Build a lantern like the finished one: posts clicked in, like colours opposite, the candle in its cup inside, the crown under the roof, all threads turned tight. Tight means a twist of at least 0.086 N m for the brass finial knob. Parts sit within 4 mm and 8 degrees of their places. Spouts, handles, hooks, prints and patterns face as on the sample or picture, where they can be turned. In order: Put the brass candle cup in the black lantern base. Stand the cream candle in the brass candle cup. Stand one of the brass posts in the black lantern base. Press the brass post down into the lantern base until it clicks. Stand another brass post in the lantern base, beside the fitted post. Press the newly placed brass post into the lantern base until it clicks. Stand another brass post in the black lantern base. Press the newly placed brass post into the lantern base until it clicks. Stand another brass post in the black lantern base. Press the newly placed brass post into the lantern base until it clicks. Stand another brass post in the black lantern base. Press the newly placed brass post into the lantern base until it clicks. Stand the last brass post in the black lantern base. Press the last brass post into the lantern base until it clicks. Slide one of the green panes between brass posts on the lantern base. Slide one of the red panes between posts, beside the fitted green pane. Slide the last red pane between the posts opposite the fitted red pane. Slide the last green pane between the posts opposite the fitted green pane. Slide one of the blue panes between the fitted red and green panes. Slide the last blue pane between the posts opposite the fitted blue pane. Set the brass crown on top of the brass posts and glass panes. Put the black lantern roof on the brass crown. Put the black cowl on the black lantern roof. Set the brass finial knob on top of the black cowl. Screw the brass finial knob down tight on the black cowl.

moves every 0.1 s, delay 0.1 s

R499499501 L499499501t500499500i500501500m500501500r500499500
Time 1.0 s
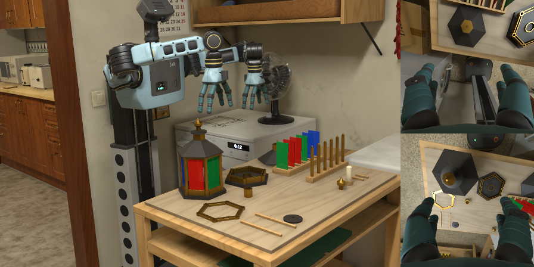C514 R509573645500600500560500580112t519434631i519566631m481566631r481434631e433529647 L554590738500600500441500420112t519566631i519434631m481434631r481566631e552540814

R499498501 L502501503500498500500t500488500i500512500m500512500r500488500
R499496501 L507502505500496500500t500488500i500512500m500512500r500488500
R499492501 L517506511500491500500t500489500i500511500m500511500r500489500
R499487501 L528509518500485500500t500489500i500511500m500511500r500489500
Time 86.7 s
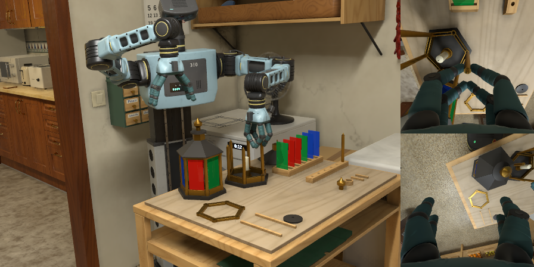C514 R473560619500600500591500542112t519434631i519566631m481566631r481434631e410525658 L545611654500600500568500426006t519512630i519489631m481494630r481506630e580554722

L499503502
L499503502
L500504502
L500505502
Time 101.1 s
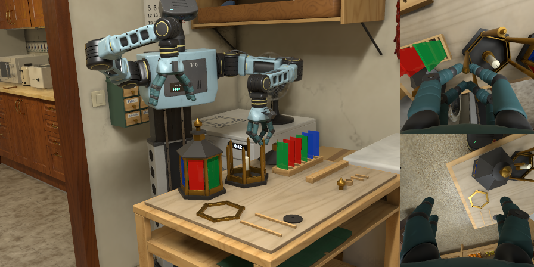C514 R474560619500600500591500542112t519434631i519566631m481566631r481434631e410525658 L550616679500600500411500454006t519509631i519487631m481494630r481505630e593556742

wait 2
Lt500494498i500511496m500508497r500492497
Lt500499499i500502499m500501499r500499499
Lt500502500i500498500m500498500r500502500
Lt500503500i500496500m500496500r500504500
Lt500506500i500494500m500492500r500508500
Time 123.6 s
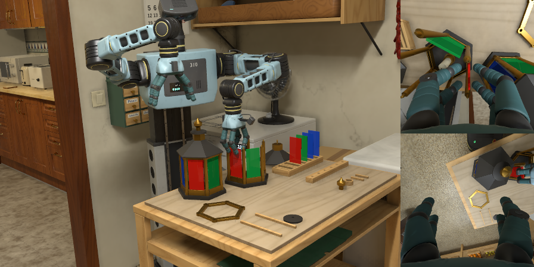C514 R473560619500600500591500542112t519434631i519566631m481566631r481434631e410525658 L525615658502600500431501428019t519518631i519482631m481483631r481517631e573549716

L525460516
L543467527499501501500
L558481535e542492547
L568495541500501501500e544496557
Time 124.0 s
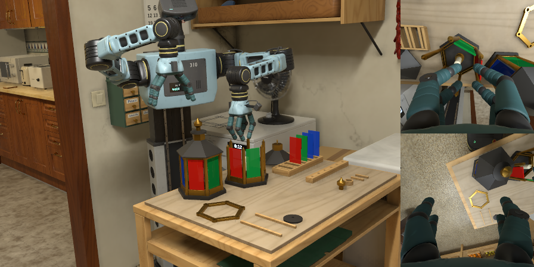C514 R473560619500600500591500542112t519434631i519566631m481566631r481434631e410525658 L537604665501600499430500428019t519518631i519482631m481483631r481517631e583543726

L571502543500501501500
L571505544500501501500
L571506543500501501500
L571506543501501501500
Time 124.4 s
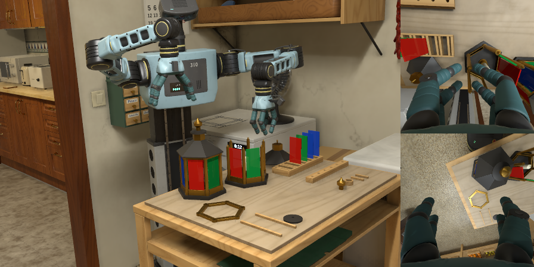C514 R474560619500600500591500542112t519434631i519566631m481566631r481434631e410525658 L560604679500600497430498429019t519518631i519482631m481483631r481517631e595544749

L570507543501501501500
L567509541501501501500
L559512537500501500500
L541516526500501500500
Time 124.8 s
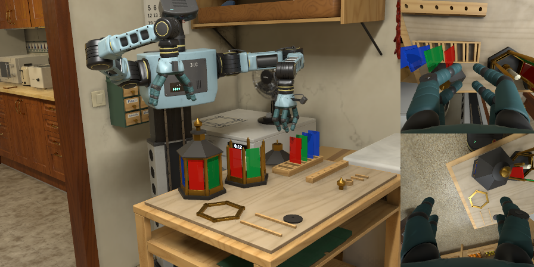C514 R474560619500600500591500542112t519434631i519566631m481566631r481434631e410525658 L582607693498600497429496430019t519518631i519482631m481483631r481517631e599547770

L523518516
L509514507
hold
hold
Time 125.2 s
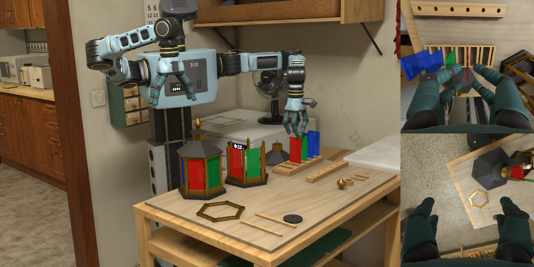C514 R474560619500600500591500542112t519434631i519566631m481566631r481434631e410525657 L588612697498600498428497430019t519518631i519482631m481483631r481517631e598549774

hold
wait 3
L498499500
hold
hold
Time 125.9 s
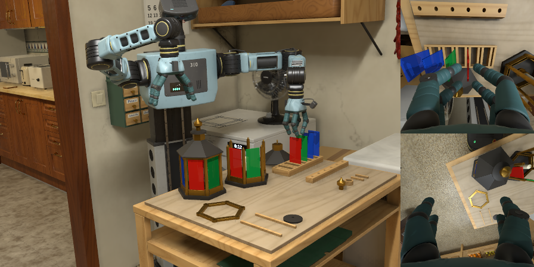C514 R474560619500600500591500542112t519434631i519566631m481566631r481434631e410525657 L588612697498600498429497430019t519518631i519482631m481483631r481517631e598549774

hold
L499500501t500499500i500501500m500502500
L499508500t500495500i500505500m500505500r500496500
L499517499m500505500
L499521499501500499500t500495500i500505500m500505500
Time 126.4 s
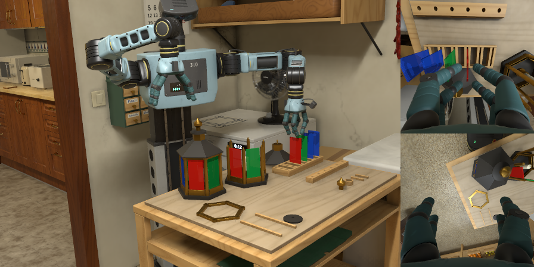C514 R474560619500600500591500542112t519434631i519566631m481566631r481434631e410525657 L587613697498600498428497430016t519516631i519484631m481485631r481516631e598549774

L499518500t500495500i500505500m500505500r500496501
L498512501t500495500i500505500m500505500r500496501
L499507501t500495500i500505500m500505500r500496500
Lt500495500i500505500m500505500r500494500
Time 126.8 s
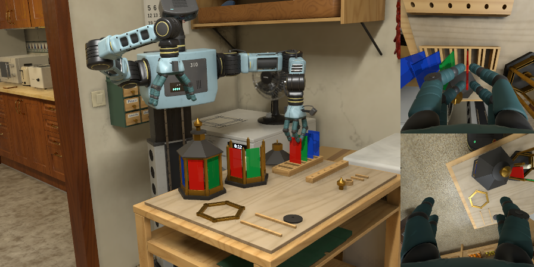C514 R474560619500600500591500542112t519434631i519566631m481566631r481434631e410525658 L587619696499600499429498430002t519509631i519490631m481491631r481511631e599551772

L499501501t500500499i500501500m500500499r500494500
Lt500497498i500504498m500504498r500497498
Lt500492496i500511495m500512494r500491495
Lt500488495i500518491m500520491r500485492
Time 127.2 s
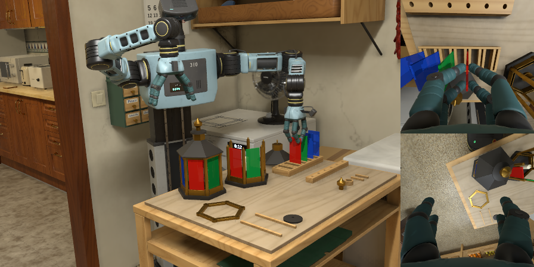C514 R474560619500600500591500542112t519434631i519566631m481566631r481434631e410525657 L587620696499600498428498430001t519508631i519491631m481491631r481508632e599551772

L499499501t500487494i500520490m500521490r500482491
L499492501t500487494i500519490m500520490r500482491
L499481501m500519490
L498460501r500482490
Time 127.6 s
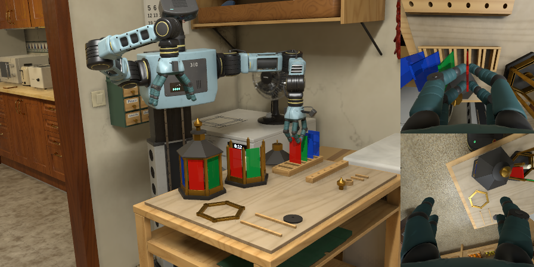C514 R474560619500600500591500542112t519434631i519566631m481566631r481434631e410525657 L587619696499600499428498430000t519507631i519493631m481493631r481508631e599550772

L493446499e499485500
L473451493500499500500
L450468485501498500500
L431488479501497499500
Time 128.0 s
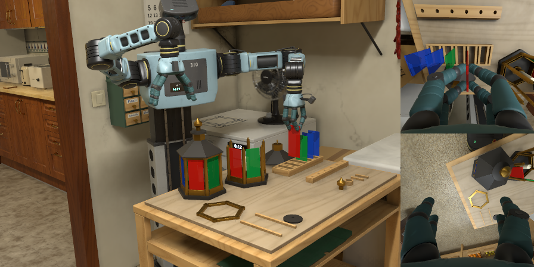C514 R474560619500600500591500542112t519434631i519566631m481566631r481434631e410525658 L585605696499600498429498430000t519507631i519493631m481493631r481508631e599547772

L423502476501497499500
L423510477501497499500e487495439
L428514480501497500500
L448517486
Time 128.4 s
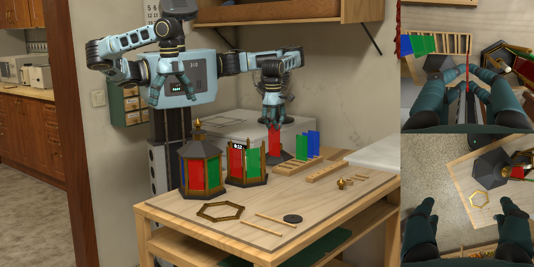C514 R474560619500600500591500542112t519434631i519566631m481566631r481434631e410525658 L559604686500600500431500427000t519507631i519493631m481493631r481508631e596544751

L469519493
L487515498
hold
hold
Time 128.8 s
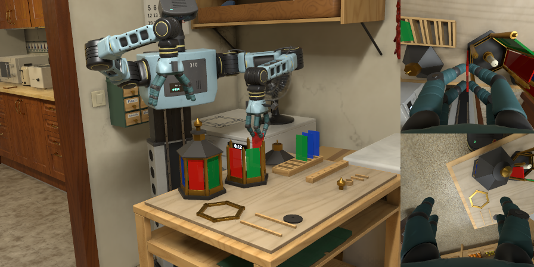C514 R473560619500600500591500542112t519434631i519566631m481566631r481434631e410525658 L548610683500600501432501426000t519507631i519493631m481493631r481508631e594546744

hold
hold
L499500500
L498500499
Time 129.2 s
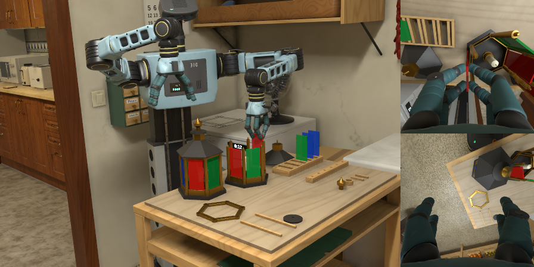C514 R474560619500600500591500542112t519434631i519566631m481566631r481434631e410525658 L548610683500600500432500426000t519507631i519493631m481493631r481508631e594546744

L496500497
L495500496500501499500
L494500496
L494501496
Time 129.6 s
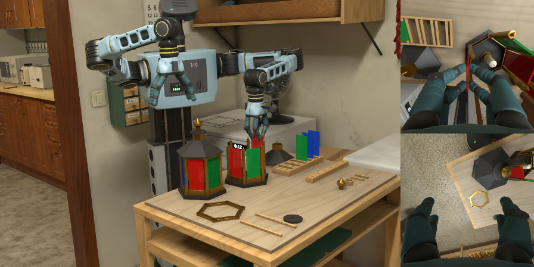C514 R474560619500600500591500542112t519434631i519566631m481566631r481434631e410525658 L547610682501600500432501427000t519507631i519493631m481493631r481508631e593546742

L495501497
L497501498
L498502500
L499504501
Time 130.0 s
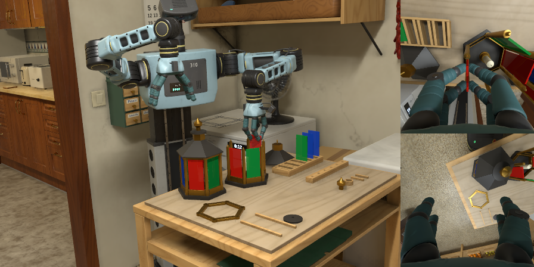C514 R474560619500600500591500542112t519434631i519566631m481566631r481434631e410525658 L546611681501600500432501427000t519507631i519493631m481493631r481508631e592546741

L500506501
L500507501
L500499501
hold
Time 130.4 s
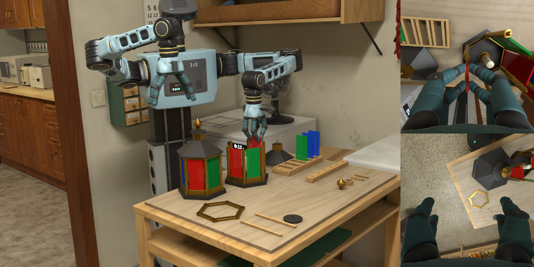C514 R473560619500600500591500542112t519434631i519566631m481566631r481434631e410525658 L546612681501600500432501427000t519507631i519493631m481493631r481508631e592546740

hold
hold
hold
hold
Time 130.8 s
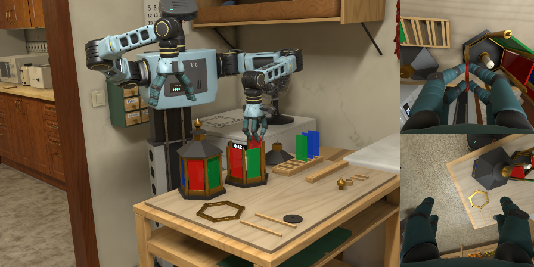C514 R474560619500600500591500542112t519434631i519566631m481566631r481434631e410525658 L546612680501600500432501427000t519507631i519493631m481493631r481508631e592546740

hold
hold
hold
L500498502500501500500
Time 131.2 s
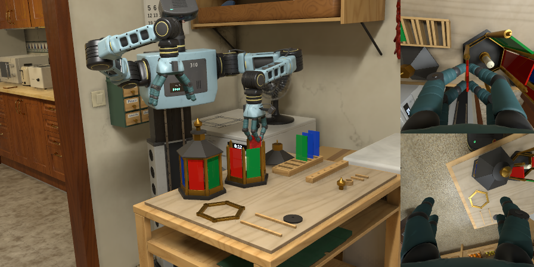C514 R474560619500600500591500542112t519434631i519566631m481566631r481434631e410525658 L546612681501600500432501427000t519507631i519493631m481493631r481508631e592546740

L501496503
L505495507
L508495511
L507496510
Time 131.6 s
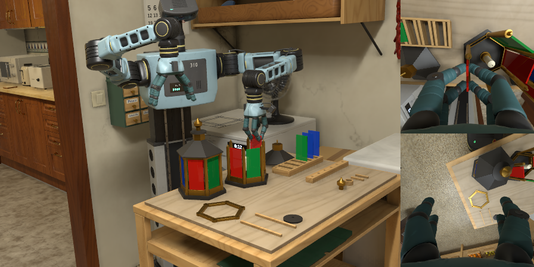C514 R474560619500600500591500542112t519434631i519566631m481566631r481434631e410525658 L547611682501600500431501428000t519507631i519493631m481493631r481508631e593546741

hold
L501499503
Lt500488495
hold
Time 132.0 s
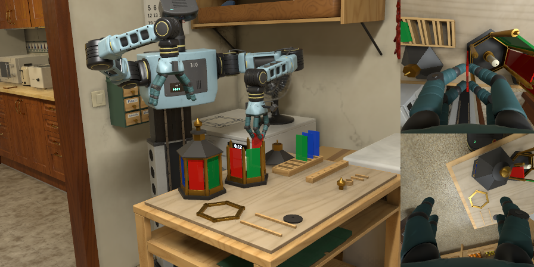C514 R474560619500600500591500542112t519434631i519566631m481566631r481434631e410525658 L548610684501600500431501428000t519507631i519493631m481493631r481508631e594546744

hold
L500499501
hold
L499499500500500499500
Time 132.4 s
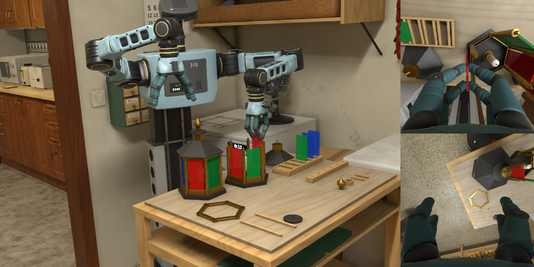C514 R474560619500600500591500542112t519434631i519566631m481566631r481434631e410525658 L549610684501600500431501428000t519507631i519493631m481493631r481508631e594546744

L497500498
L496500497
L495500496
L494500496
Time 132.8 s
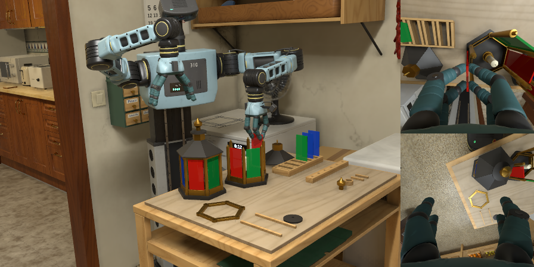C514 R474560619500600500591500542112t519434631i519566631m481566631r481434631e410525658 L548610682502600501431502428000t519507631i519493631m481493631r481508631e593546742

L495500496
L496501497
L498502499
L499504500
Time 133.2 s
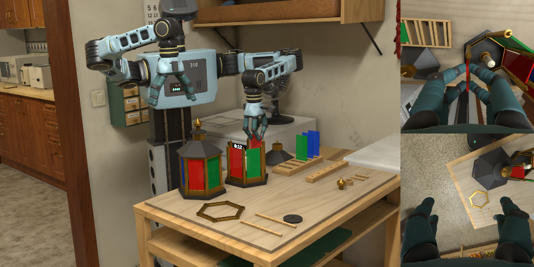C514 R474560619500600500591500542112t519434631i519566631m481566631r481434631e410525658 L546611681502600501431502428000t519507631i519493631m481493631r481508631e592546741

L500505501
L500506501
L500506501
L500499501
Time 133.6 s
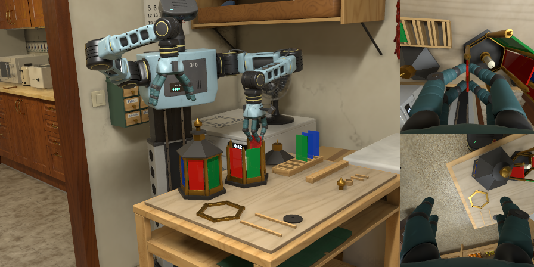C514 R473560619500600500591500542112t519434631i519566631m481566631r481434631e410525658 L546612681502600500431501428000t519507631i519493631m481493631r481508631e592547740

hold
hold
hold
hold
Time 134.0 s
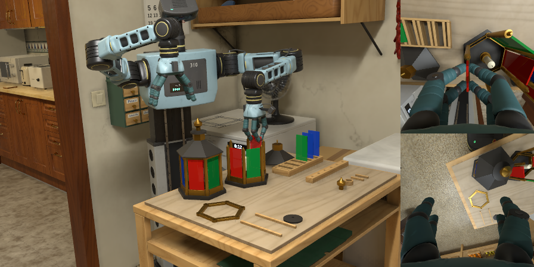C514 R474560619500600500591500542112t519434631i519566631m481566631r481434631e410525657 L546612681502600501431502428000t519507631i519493631m481493631r481508631e592547740

hold
L499498501499500500500
L500496502
L504495506
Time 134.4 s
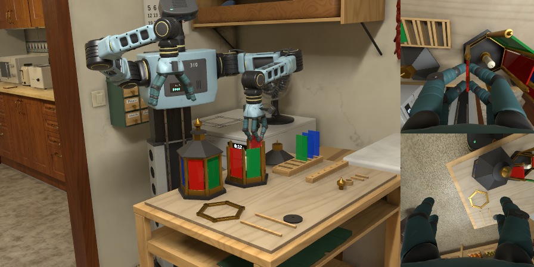C514 R474560619500600500591500542112t519434631i519566631m481566631r481434631e410525658 L546611681502600500431501428000t519507631i519493631m481493631r481508631e592547741

L507495510
L507496510
hold
hold
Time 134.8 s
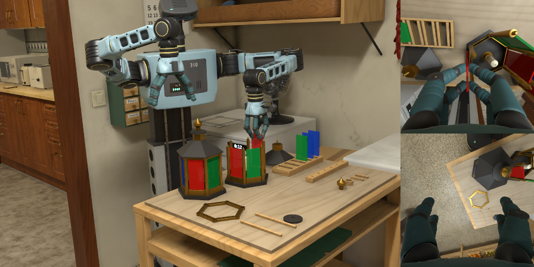C514 R474560619500600500591500542112t519434631i519566631m481566631r481434631e410525658 L548610683501600500431501428000t519507631i519493631m481493631r481508631e594546744

hold
hold
L499500500
L497500499
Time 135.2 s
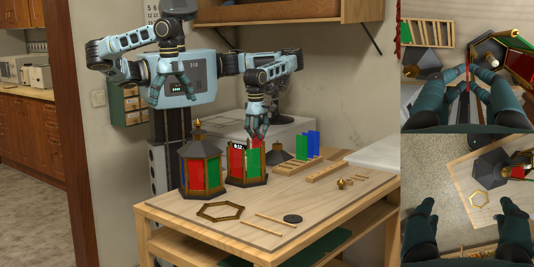C514 R474560619500600500591500542112t519434631i519566631m481566631r481434631e410525658 L548610683502600500431501428000t519507631i519493631m481493631r481508631e594546744

L496500497i500520489
L495501496
L495501495
L495501496
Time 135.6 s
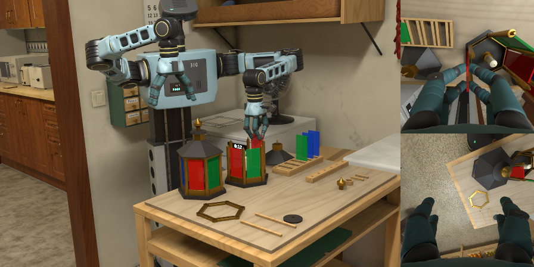C514 R474560619500600500591500542112t519434631i519566631m481566631r481434631e410525658 L547611682502600500431501428000t519507631i519493631m481493631r481508631e593546742

L497501497
L498502499
L499503500
L499505501
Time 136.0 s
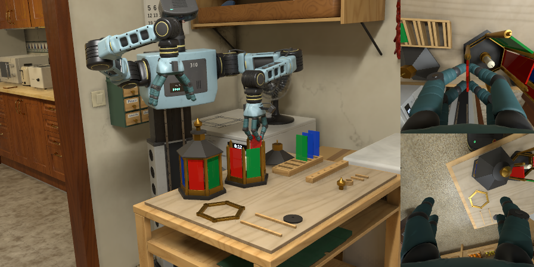C514 R474560619500600500591500542112t519434631i519566631m481566631r481434631e410525658 L546611681502600500431501428000t519507631i519493631m481493631r481508631e592547741

L499506501
L500507501
L500507501
L500507502
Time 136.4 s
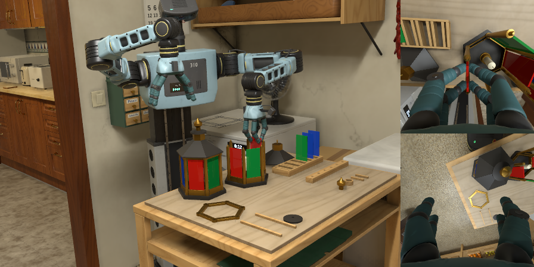C514 R474560619500600500591500542112t519434631i519566631m481566631r481434631e410525658 L546614681502600500431501428000t519507631i519493631m481493631r481508631e592547741

L500507502
L500506501
L500506501
L499505501
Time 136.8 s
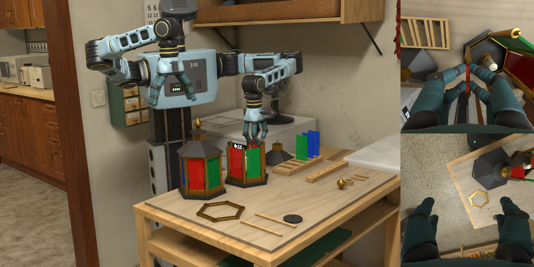C514 R474560619500600500591500542112t519434631i519566631m481566631r481434631e410525658 L546616681502600500431501428000t519507631i519493631m481493631r481508631e592549741

hold
hold
L500499501
hold
hold
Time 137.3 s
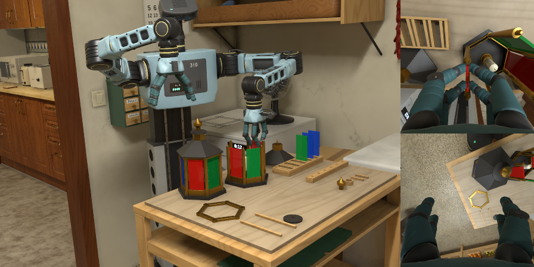C514 R474560619500600500591500542112t519434631i519566631m481566631r481434631e410525658 L546617681502600500431501428000t519507631i519493631m481493631r481508631e592549740

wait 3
Lt500493497i500512494m500512495r500489495
Lt500499499i500502499m500502499r500498499
Lt500502500i500498500m500498500r500502500
Lt500504500i500496500m500496500r500503500
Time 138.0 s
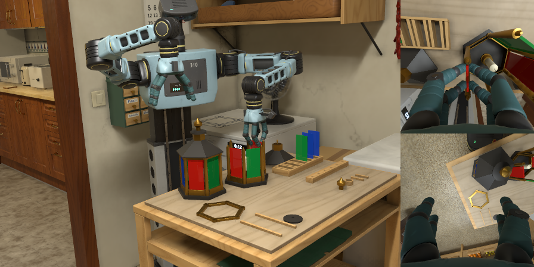C514 R474560619500600500591500542112t519434631i519566631m481566631r481434631e410525658 L546617681502600500431501428000t519508631i519492631m481493631r481509631e592549740

Lt500508500i500493500m500491500r500507500
Lt500508500i500492500m500490500r500509500
Li500494500m500493500r500505500
Lt500502500m500497500
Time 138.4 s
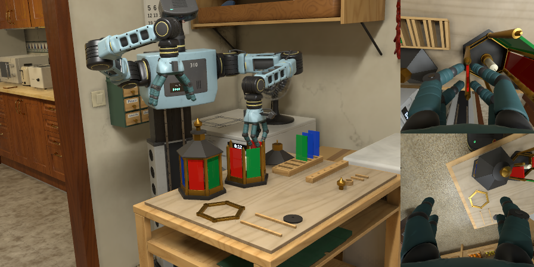C514 R474560619500600500591500542112t519434631i519566631m481566631r481434631e410525658 L546617681502600500431501428013t519515631i519486631m481485631r481515631e592549740

hold
hold
L499496501
L500490502
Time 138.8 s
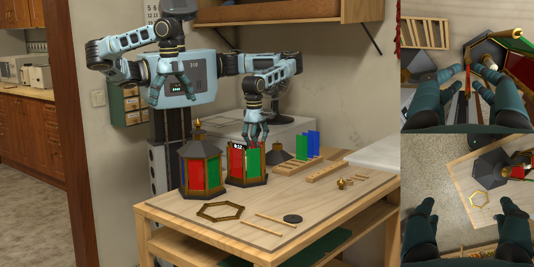C514 R474560619500600500591500542112t519434631i519566631m481566631r481434631e410525658 L546617681502600500431501428018t519517631i519483631m481482631r481517631e592549740

L503480503
L512467506
L525461512
L543469521500501501500
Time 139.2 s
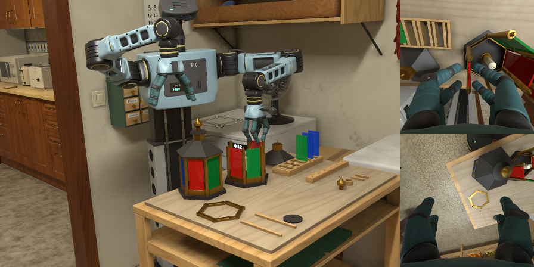C514 R474560619500600500591500542112t519434631i519566631m481566631r481434631e410525658 L548611681502600500431501428018t519517631i519483631m481482631r481517631e593547742

L557483527
L566496532500501501500
L569504533500501501500
L570507533500502501500
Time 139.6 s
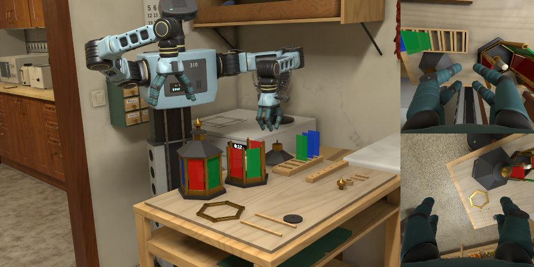C514 R474560619500600500591500542112t519434631i519566631m481566631r481434631e410525658 L564604689500600499430499428018t519517631i519483631m481482631r481517631e598546758

L568509532
L563511530500501500500
L552514525500501500500
L534517517
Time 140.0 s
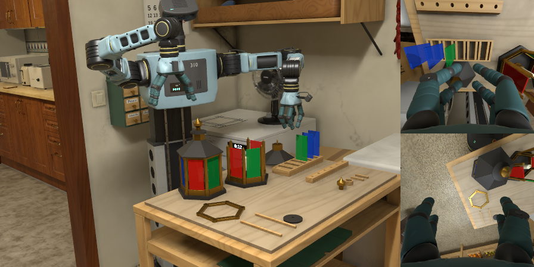C514 R474560619500600500591500542112t519434631i519566631m481566631r481434631e410525658 L586606700498600499429498430018t519517631i519483631m481482631r481517631e598549777

L518517509
L506511504
hold
L499501501
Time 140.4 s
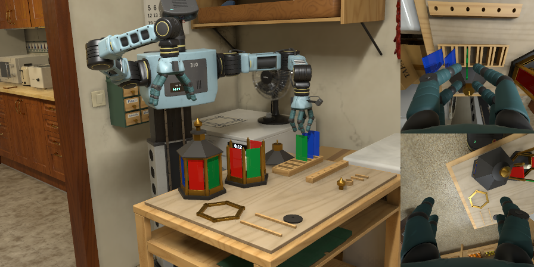C514 R474560619500600500591500542112t519434631i519566631m481566631r481434631e410525657 L595612705498600499429498430018t519517631i519483631m481482631r481517631e597550782

hold
hold
L499509500t500496500i500504500m500504500r500497500
L499517499499500500500t500495500i500505500m500506500r500495500
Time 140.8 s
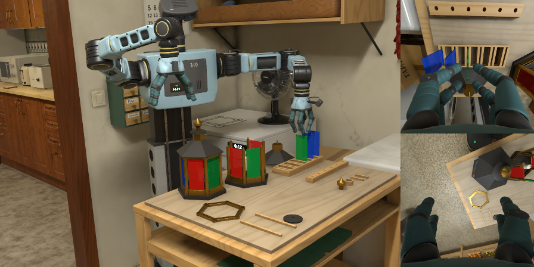C514 R474560619500600500591500542112t519434631i519566631m481566631r481434631e410525658 L595613705499600499429498430017t519517631i519483631m481483631r481517631e597550782

L499521499t500495500i500505500
L499519500t500495500i500505500m500506500r500495500
L499513500t500495500i500505500m500506500r500495500
L499507501t500495500i500505500m500506500r500495500
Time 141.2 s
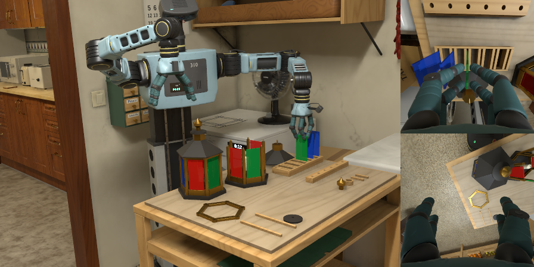C514 R474560619500600500591500542112t519434631i519566631m481566631r481434631e410525657 L595619704498600498429498430006t519511631i519488631m481489631r481512631e598551781

Lt500495500i500505500m500506500r500495500
Lt500499500i500501500m500502499r500499500
Lt500495497i500507496m500509495r500493496
Lt500490495i500515493m500516492r500486493
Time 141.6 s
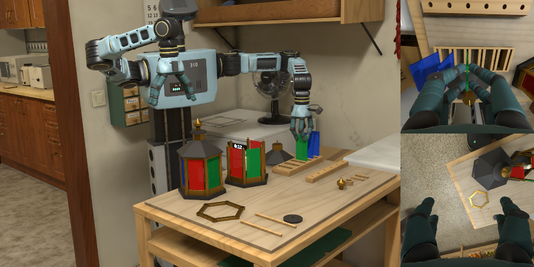C514 R474560619500600500591500542112t519434631i519566631m481566631r481434631e410525658 L595620704499600498429497430001t519508632i519491632m481492632r481509631e598551781

Lt500487493i500519490m500520489r500481490
L499498501r500482491
L499491501
L499479501
L497458501500499500500
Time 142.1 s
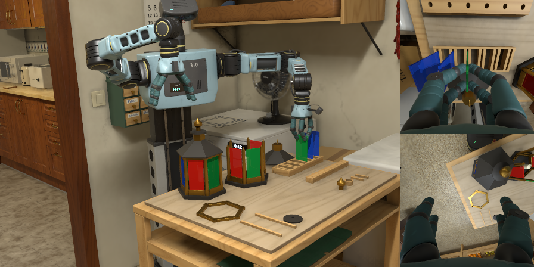C514 R474560619500600500591500542112t519434631i519566631m481566631r481434631e410525657 L595620704498600498429497430000t519507630i519493631m481493631r481508630e598551781

L491443502500497500500
L469449508500487500500
L444468514501477500500
Re502501499 L425488517501468500500e501494496
